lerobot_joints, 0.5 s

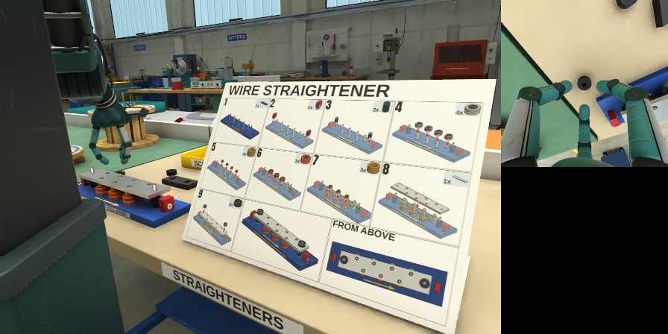R joints -27 34 62 -20 -61 -148, 583 219 60, 0 -1 -100, -100 1 0, 45, tips 0 -31 153, 27 15 152, -26 15 153. Torso joints 786. Base. Camera -318 -270 295, 95 12 -28, 11 -99 -5
{"j1.pos": -27.0, "j2.pos": 34.4, "j3.pos": 61.7, "j4.pos": -20.2, "j5.pos": -61.2, "j6.pos": -148.1, "grip.pos": 30, "thumb_x.pos": 0.0, "thumb_y.pos": -31.2, "thumb_z.pos": 152.6, "index_x.pos": 26.6, "index_y.pos": 15.4, "index_z.pos": 152.5, "middle_x.pos": -26.4, "middle_y.pos": 15.2, "middle_z.pos": 152.6, "t1.pos": 785.5, "forward.pos": 0.0, "left.pos": 0.0, "turn_left.pos": 0.0}

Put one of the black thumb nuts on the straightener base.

{"j1.pos": -26.3, "j2.pos": 38.3, "j3.pos": 48.1, "j4.pos": -19.4, "j5.pos": -54.9, "j6.pos": -146.4, "grip.pos": 31, "thumb_x.pos": 0.0, "thumb_y.pos": -31.4, "thumb_z.pos": 152.6, "index_x.pos": 27.0, "index_y.pos": 15.4, "index_z.pos": 152.6, "middle_x.pos": -26.8, "middle_y.pos": 15.3, "middle_z.pos": 152.7, "t1.pos": 785.5, "forward.pos": -0.1, "left.pos": 0.0, "turn_left.pos": 0.0}
